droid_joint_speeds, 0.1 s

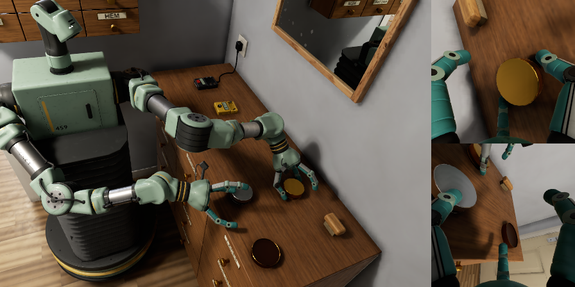R joints 62 -20 -68 67 -158 30 -106, 524 410 74, 39 91 -15, 83 -27 49, 127, tips 0 -72 147, 62 36 147, -62 36 147. L joints 102 9 102 93 -31 -81 -4, 524 656 39, 63 32 -71, 9 -93 -35, 104, tips 0 60 147, 52 -30 146, -52 -30 146. Torso joints 240. Camera 955 66 836, -62 35 -70, 39 92 11

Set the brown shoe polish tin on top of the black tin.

[0.00, 0.00, 0.00, 0.00, 0.00, 0.00, 0.00, 0.10, 0.000, 0.000, 0.000, 0.000, 0.000, 0.000, 0.000, 0.000, 0.000, 0.00, 0.00, 0.00, 0.00, 0.00, 0.00, 0.00, 0.27, 0.000, 0.000, 0.000, 0.000, 0.000, 0.000, 0.000, 0.000, 0.000, 0.000]
